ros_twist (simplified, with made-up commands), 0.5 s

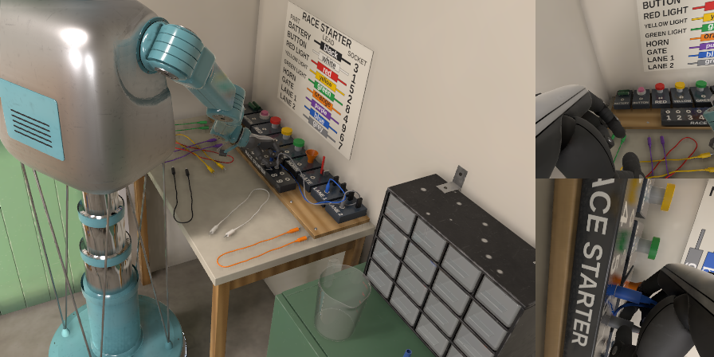R 491 -305 56, -17 -83 -53, 97 -25 7, 0, tips 15 36 105, 19 56 109, 6 45 63. L 382 113 297, -4 -50 -86, -100 8 -1, 12, tips 17 -28 107, 17 -66 108, 6 -44 74. Base. Camera -804 -879 994, 74 35 -58, 48 -87 9

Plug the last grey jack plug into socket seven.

right_twist: {linear: {x: 0.007, y: 0.001, z: 0.008}, angular: {x: 0.00, y: 0.00, z: 0.00}}
right_gripper: {position: 0.000}
right_thumb: {thumb_x: 0.000, thumb_y: 0.000, thumb_z: 0.000}
right_index: {index_x: 0.000, index_y: 0.000, index_z: 0.000}
right_middle: {middle_x: 0.000, middle_y: 0.000, middle_z: 0.000}
left_twist: {linear: {x: 0.000, y: 0.000, z: 0.000}, angular: {x: 0.00, y: 0.00, z: 0.00}}
left_gripper: {position: 0.012}
left_thumb: {thumb_x: 0.000, thumb_y: 0.000, thumb_z: 0.000}
left_index: {index_x: 0.000, index_y: 0.000, index_z: 0.000}
left_middle: {middle_x: 0.000, middle_y: 0.000, middle_z: 0.000}
cmd_vel: {linear: {x: 0.000, y: 0.000}, angular: {z: 0.000}}
